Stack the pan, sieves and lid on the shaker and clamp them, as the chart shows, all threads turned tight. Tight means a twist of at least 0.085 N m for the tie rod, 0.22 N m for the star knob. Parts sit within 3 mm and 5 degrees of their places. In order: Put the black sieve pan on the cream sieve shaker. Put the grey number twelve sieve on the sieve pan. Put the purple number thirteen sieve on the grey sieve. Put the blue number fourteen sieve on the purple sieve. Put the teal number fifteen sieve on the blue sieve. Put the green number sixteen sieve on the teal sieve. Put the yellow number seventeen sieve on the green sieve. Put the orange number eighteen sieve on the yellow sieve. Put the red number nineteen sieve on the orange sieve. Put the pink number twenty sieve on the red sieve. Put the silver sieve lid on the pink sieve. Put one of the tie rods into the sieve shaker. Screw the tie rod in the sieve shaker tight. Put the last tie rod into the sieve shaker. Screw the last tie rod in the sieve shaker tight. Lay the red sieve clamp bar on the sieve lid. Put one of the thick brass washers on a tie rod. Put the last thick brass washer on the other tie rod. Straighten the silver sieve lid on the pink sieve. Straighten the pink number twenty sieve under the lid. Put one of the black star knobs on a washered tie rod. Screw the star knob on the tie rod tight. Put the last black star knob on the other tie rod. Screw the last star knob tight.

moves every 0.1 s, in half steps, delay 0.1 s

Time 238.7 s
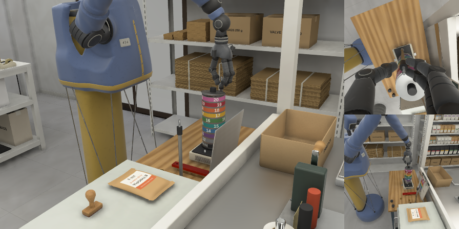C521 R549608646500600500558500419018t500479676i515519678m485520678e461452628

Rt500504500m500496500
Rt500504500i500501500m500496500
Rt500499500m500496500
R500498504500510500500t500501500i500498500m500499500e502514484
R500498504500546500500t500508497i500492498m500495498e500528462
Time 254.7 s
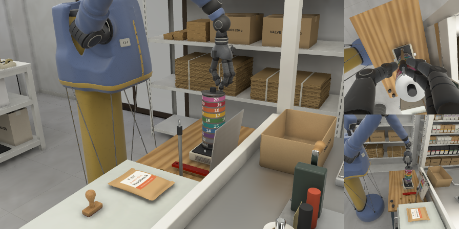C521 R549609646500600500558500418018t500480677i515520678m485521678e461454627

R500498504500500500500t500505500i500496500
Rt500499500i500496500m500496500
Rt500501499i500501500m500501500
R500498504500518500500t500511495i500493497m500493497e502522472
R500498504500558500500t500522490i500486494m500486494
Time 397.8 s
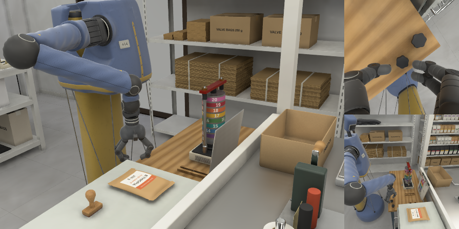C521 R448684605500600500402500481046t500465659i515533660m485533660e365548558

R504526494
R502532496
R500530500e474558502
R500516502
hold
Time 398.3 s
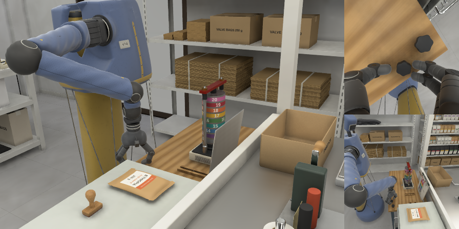C521 R449691603500600500402500481046t500465659i515533660m485533660e366553558

hold
Rt500503500i500496500m500496500
R500498504i500495500m500495500
Rt500504500i500495500
Rt500505500i500495500m500495500
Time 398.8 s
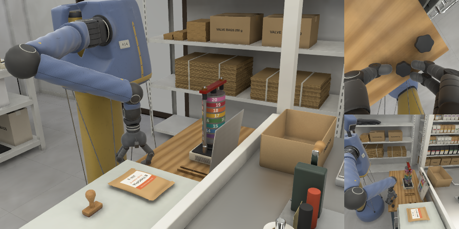C521 R449691603500600500402500481040t500467659i515529660m485530660e364557558

Rt500505500i500495500m500495500
Ri500495500m500495500
Rt500503500i500495500m500495500
Rt500503500i500495500m500495500
Rt500498500i500500499m500495501
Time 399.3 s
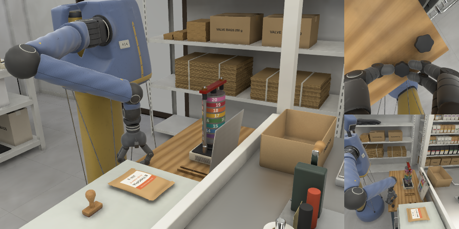C521 R449691603500600500402500481028t500473659i515523661m485523660e364557558

Rt500501499i500498499m500499500
Rt500506497i500495498m500497498
Rt500509496i500493498m500496497
hold
Rt500508497i500493498m500494498
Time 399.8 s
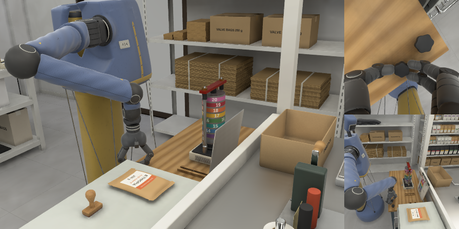C521 R449691603500600500402500481025t500474658i515522660m485521660e364557558

Ri500493497
hold
hold
hold
R500494502
R500478502500498500500
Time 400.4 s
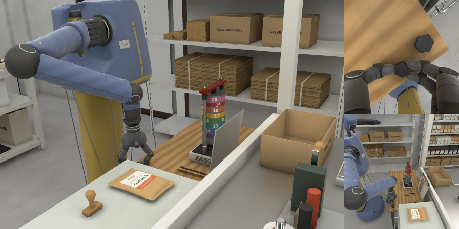C521 R449691603500600500402500481025t500474658i515522660m485521660e364557558

R506456504500496500500
R524430512500486500500
R544412522500476500500t500508497i500492497m500493497
R564406528498466500500t500509496e560458492
R574408532498458500500t500510496i500491496m500492496e582450494
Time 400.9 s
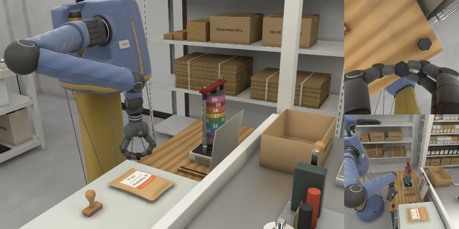C521 R455675606501600500405501468025t500474658i515522660m485521660e370549557

R580408536500456502500t500511495i500490496m500491496e584450494
R578408536502456502500e582450500
R578408534500456502500e580444502
R578408536500456500500e578444508
R578410536500456500500e576446512
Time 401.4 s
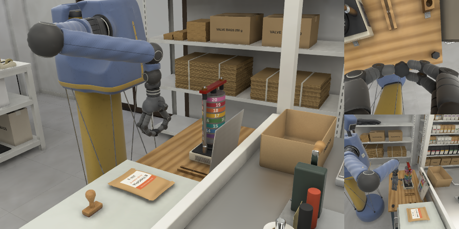C521 R475653614500600500424500435024t500474658i515521660m485520660e390537557

R580408536500456500500e572444514
R580408534502456500500e570442520
R578410534502456502500e566442522
R578410536500456500500e566442526
R578408536500456500500e566444530
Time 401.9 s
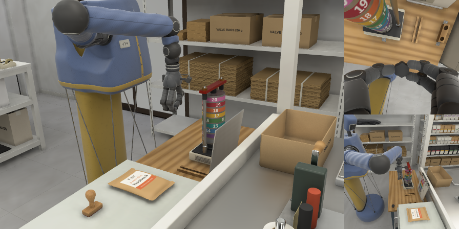C521 R496629623500600500457500410024t500474658i515521660m485520660e412520562

R578408536500456500500e562444532
R578414536500454500500e562446536
R584426538500452500500e568452538
R590440540500450500500e570430552
R594454542500448500500e568400574
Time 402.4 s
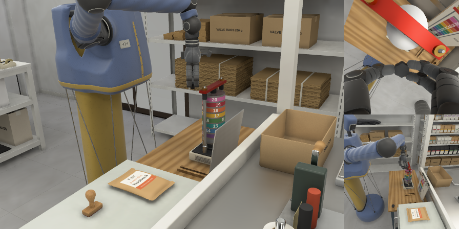C521 R518606632500600500500500400024t500474658i515521660m485520660e431503572

R594462544500448500500e566388590
R576470536500456498500e552422572
R552478524500470498500e534466538
R526490510500484498500e516494512
Re504504500
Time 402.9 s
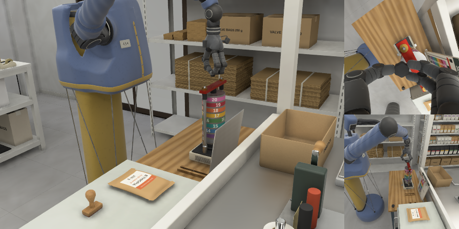C521 R540597642499600500541500409024t500474658i515521660m485520660e448481591

R500498502500500498500
hold
hold
hold
R510500508
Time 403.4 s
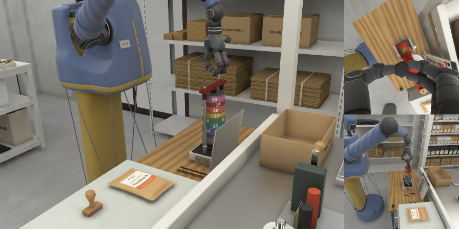C521 R541596642500600500543500410024t500474658i515521660m485520660e449481592

R522502512
R534504516
R536504518
R524508514
R508510510
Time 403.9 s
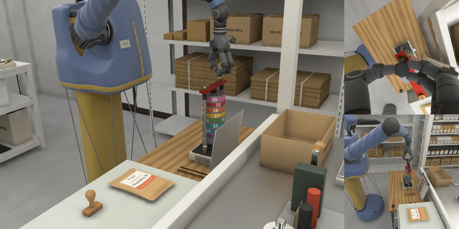C521 R548598644500600500543500410024t500474658i515521660m485520660e455482595

R500510504
R498510502500506498500
R500508502500542498500t500510496
R502506502500578500500e506524488
R502506502500594500500
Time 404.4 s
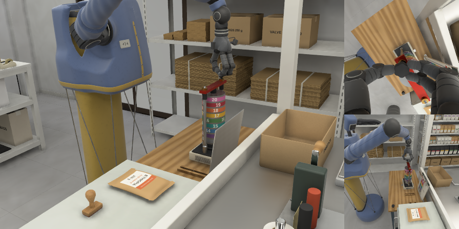C521 R549600645501600500531500405024t500474658i515521659m485520659e457484594

R498506502500598500500
R496502504500598500500
R496502504500596500500e506526488
R496502506500594500500
R496502506498596500500
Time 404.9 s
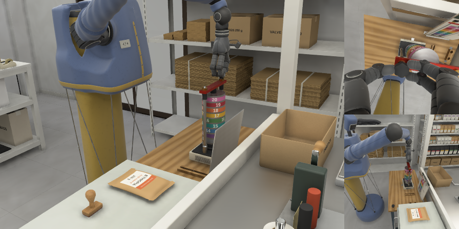C521 R550600645500600500445500416024t500474658i515521659m485520659e458490591

R496502506500596500500e506524490
R496502508500594500500
R498502508498590500500e504516494
R498502508498588500500e502492506
R498502506498592500500e500492504
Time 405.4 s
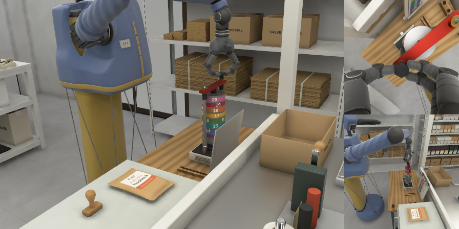C521 R550601645500600500401500489024t500474658i515521659m485520659e459495589

R500502506500594498500
R500502504500594498500
R498502504500590500500e502500502
R498502506498590500500e500482510
R498502506498592500500
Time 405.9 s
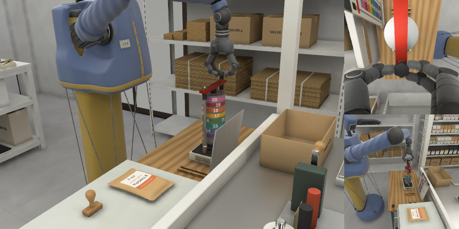C521 R550601645500600501427500568024t500474658i515521659m485520659e458494589

R498502506500594500500e504520492
R498502504500592500500
R498502504500590500500e502502500
R498502504498590500500e498488506
R498502506498590500500
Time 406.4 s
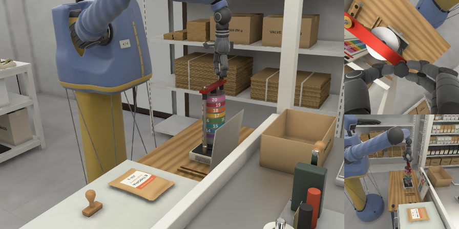C521 R550601645500600501504499600024t500474658i515520659m485519659e459495589

R498502504500592498500e502518492
R498502504500594498500
R498502504500592500500e500492504
R498502504500590500500e500486508
R498500506498590500500
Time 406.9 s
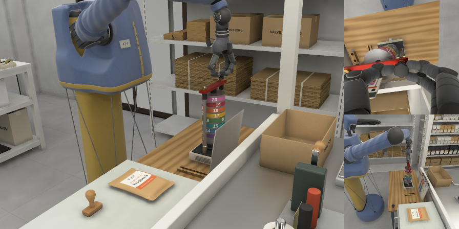C521 R550601645500600500583500555024t500473658i515520659m485519659e458493590

R498502504500594500500
R498502504500594500500e504524490
R496502504498590500500e502510496
R496502506498584500500e498486506
R498498506500562500500e494474510
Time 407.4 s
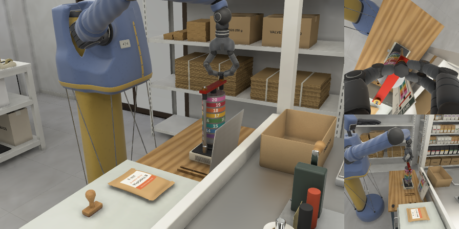C521 R550601645500600500598500481024t500474658i515520659m485519659e459496589

R498492504500532500500e496478510
R498492504500512500500e498490504
hold
R498494504
hold
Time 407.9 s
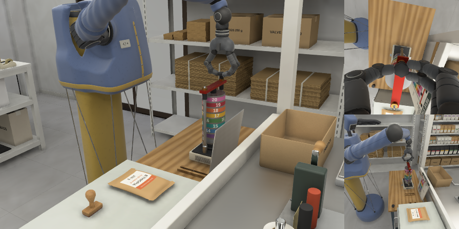C521 R550600645500600500588500452024t500474659i515521660m485520660e458491591

Rt500509496i500493497m500493496
R498496504t500503499i500497499m500497499e500494504
R498498504t500499500i500501500m500501500e500488508
Rt500498500i500502500m500502500e500492506
Rt500497500i500503500m500503500
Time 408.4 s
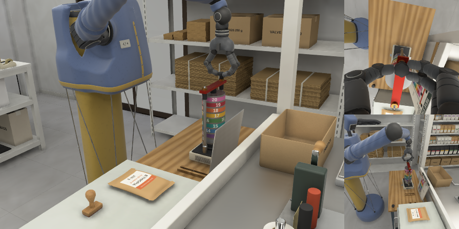C521 R549600645500600500588500452027t500473659i515522660m485521660e457489592

Rt500496500i500503500m500503500
R500498502500498500500t500496500i500507500m500508500
R500498504500470500500i500507500m500508500e498480512
R498498504500438500500t500499500i500504500m500505500
R498496504498420500500m500501500e498476512
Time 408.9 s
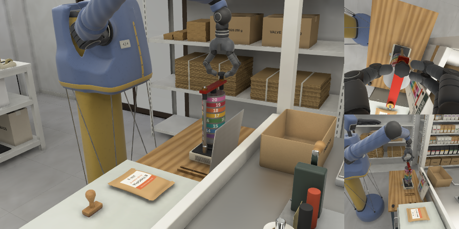C521 R549601645500600500594500467039t500468659i515530661m485530660e457487593

R498498502500412500500t500501500
R500498502500408500500e496480512
R500498500500410500500
R498496502500414500500
R498496504500414500500
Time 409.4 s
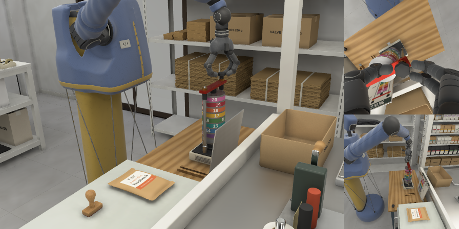C521 R549601645500600500588500547039t500469659i515530661m485530660e456481597

R500496504500410500500
R500498504500404502500
R500498504500402502500
R502498502500400500500e500478516
R500498502500400500500
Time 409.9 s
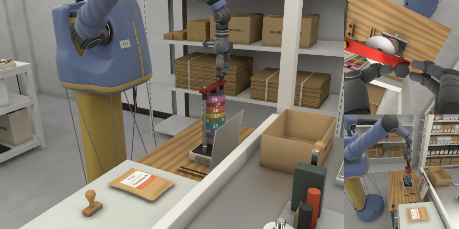C521 R549601645500600500519500598039t500469659i515530661m485530660e456476600

R500496504500400500500e500476520
R500496504500402500500
R500496504500402500500e500476524
R500498504500402500500
R502496504500402500500e502476524
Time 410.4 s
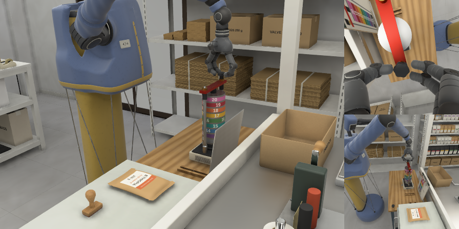C521 R550601645500600500432500573039t500469659i515530661m485530660e456469606

R500498504500400500500
R500498506500400500500e504474528
R500498504500402500500
R500496504500402500500e502476530
R498496504500402500500
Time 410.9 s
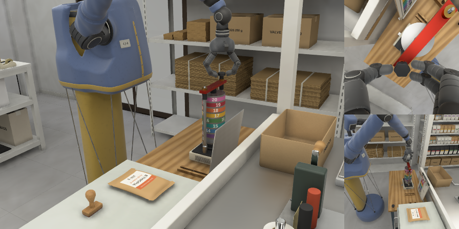C521 R550601645500600500401500488039t500469659i515530661m485530660e456461614

R498496504500402500500e504478532
R498496504500402502500
R498498506500402502500e506478534
R498498504502402500500
R498498502502400500500e504478534
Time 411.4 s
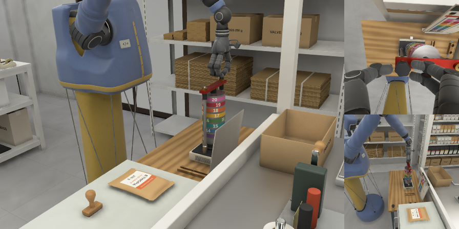C521 R550601646500600500450500413039t500469659i515530661m485530660e456454624

R498496502500402500500
R498496504500404500500
R498498504500408500500t500503500i500496500m500496500
R498498502500434500500t500505500i500494500m500495500e504496512
R498498502500468500500m500495500e502508490
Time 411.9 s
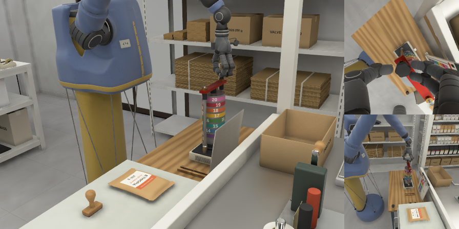C521 R549600646500600500536500407036t500470659i515529661m485528660e457447634

R498498502500488500500t500503500i500494500m500495500
Rt500502500i500499500m500495500
Rt500502500m500495500
Rt500499499i500499499m500500499
R500498504500506500500t500502498i500495498m500497498
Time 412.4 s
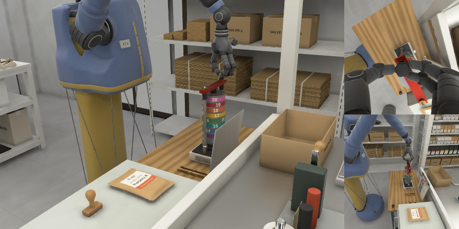C521 R549600645500600500544500410027t500474659i515525661m485523661e456447634

R500498504500536500500t500506497i500492497m500494497
R500498506500572500500t500510495i500489496m500491496e498552420
R500498506500592500500i500491496m500491496e496592370
R500498502500600500500t500508496i500489496m500489496e500588390
R500496504498602500500m500490496
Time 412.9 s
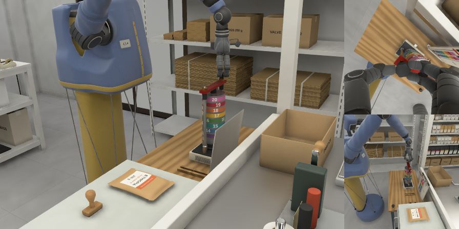C521 R550601645500600501491501400024t500476658i515523660m485522659e455457618

R500496506498602500500t500509496i500491497m500491497
R500496506498600500500
R500498504498598500500e506532472
R500498504498598500500
R500498504500600500500e504530476
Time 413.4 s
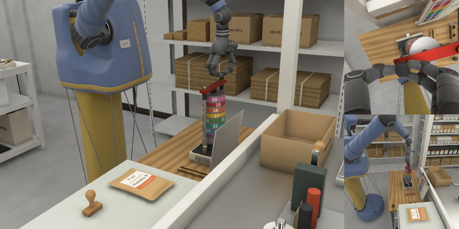C521 R550601645500600500414500449024t500475658i515522660m485521660e456468607

R498498502500600498500
R498498502498600500500
R498498502498600500500
R498498504498600500500e504528480
R498498502500598500500
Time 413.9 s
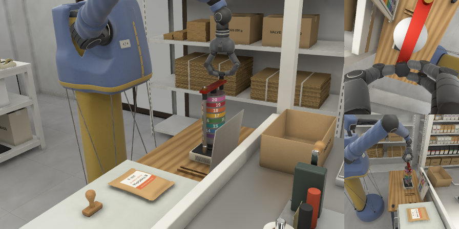C521 R550601645500600500408500540024t500475658i515521660m485521660e456477600

R498498504500596500500e504528482
R498498504498592500500e502512492
R498498504498588500500e502506496
R496498504498586500500
R496498504500588500500
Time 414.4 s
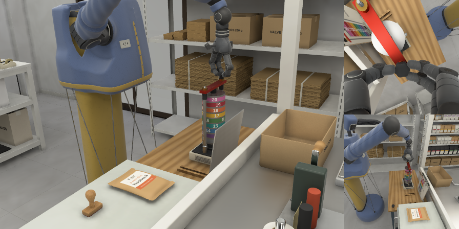C521 R550601645500600500472500596024t500475658i515521660m485521660e457481597

R496498504500592500500e502528482
R496498504498594500500
R496498504498596500500e504524486
R496498504500596498500
R496498506500596500500e502524486
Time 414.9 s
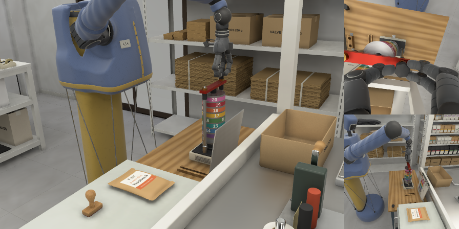C521 R550601645500600500556500583024t500475658i515521660m485521660e457487593

R496498506498596500500
R496498506498594500500
R496498506498594500500e504526488
R496498506500596500500
R496498508500596500500e504522490
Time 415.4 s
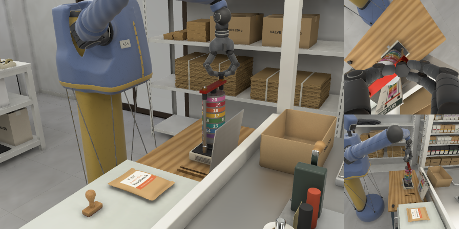C521 R549601645500600500600500507024t500475658i515521660m485521660e458493590

R498498508498592500500t500508497i500493497m500493497e504516492
R498498508498564500500t500503499i500497499m500497499e504506498
R498498506500532500500t500499500i500501500m500501500e500496502
R498498506500512500500t500497500i500501500m500501500
Rt500496500i500502500m500502500
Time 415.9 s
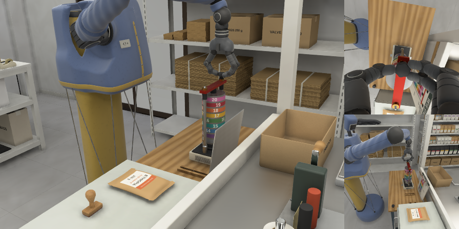C521 R549601645500600500587500450026t500475658i515524661m485523660e458495589

Rt500495500i500503500m500503500
Rt500496500i500506499m500506499
Ri500506499m500506499
Ri500504499
R500496502498496500500i500501500m500501500
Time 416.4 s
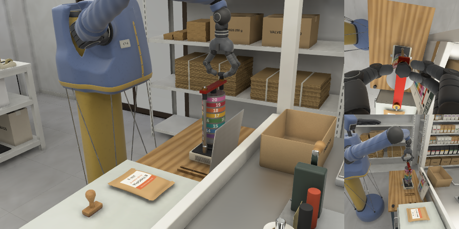C521 R549601645500600500587500450038t500469658i515530660m485530660e458494589

R498496502500464500500
R498498502500426500500e496488504
R498498502500408500500
R500496502500406500500e496480510
R500498502500406500500
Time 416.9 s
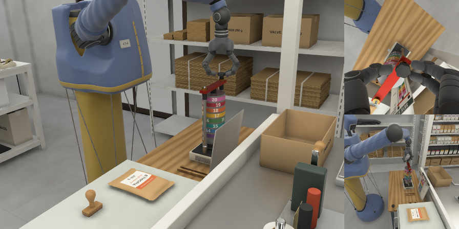C521 R549601645500600500600500502039t500469658i515530660m485530660e458492590

R500496502500404500500e496482510
R500498502500404500500
R500498502500406500500e500482510
R500496502500406502500
R500496502500404502500e500480514
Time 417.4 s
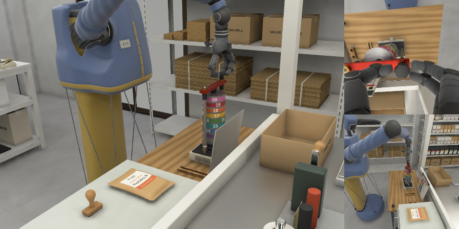C521 R549601645500600500560500580039t500469658i515530660m485530660e457486594

R502498504500404500500
R502496502500406500500e498480514
R500498502500406500500
R500498504500404500500e500478516
R500498504500404500500
